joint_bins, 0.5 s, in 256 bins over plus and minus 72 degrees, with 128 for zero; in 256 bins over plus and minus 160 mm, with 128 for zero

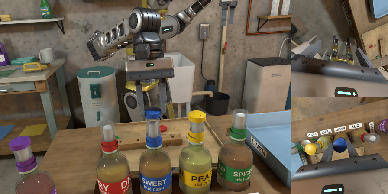R joints 82 76 -59 62 -112 94 29, 440 -648 293, 20 -22 -95, -74 -67 0, 42. L joints 136 33 -105 98 -51 97 -118, 382 128 427, 0 0 -100, 0 -100 0, 110. Torso joints 471. Base. Camera 717 -1050 529, -55 74 -38, 82 57 -5

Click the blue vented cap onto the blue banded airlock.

122 130 127 129 131 123 130 61 128 128 128 128 128 128 128 255 128 128 128 128
